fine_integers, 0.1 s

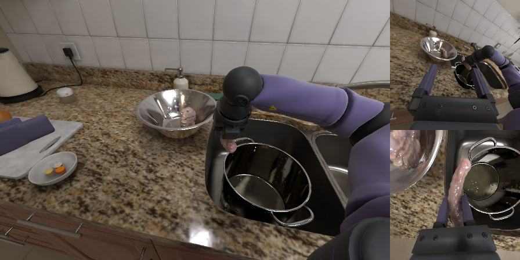R 344 -295 1021, 35 -23 -91, -57 -82 -1, 23. L 326 28 1189, 49 -86 -10, -81 -50 30, 68. Head -34 38. Camera 116 -49 1291, 65 -44 -62, -56 -83 0
34408,-29524,102091,28263,-8786,6188,2329,32579,2767,118885,17291,-6708,13075,6800,-5917,6627

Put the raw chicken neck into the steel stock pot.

32468,-33726,99608,27538,-10141,5982,1741,32567,2734,118899,17301,-6708,13088,6800,-5921,6629
